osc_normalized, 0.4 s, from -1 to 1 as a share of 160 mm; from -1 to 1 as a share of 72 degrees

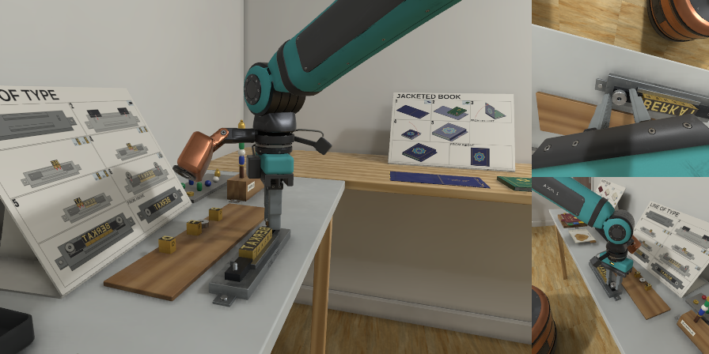R 567 -323 42, 0 -1 -100, -53 85 -1, 32. Camera 330 274 262, 38 -90 -22, -92 -39 1

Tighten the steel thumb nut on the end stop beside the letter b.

[0.003, 0.001, 0.002, -0.002, 0.006, 0.640, 0.42]
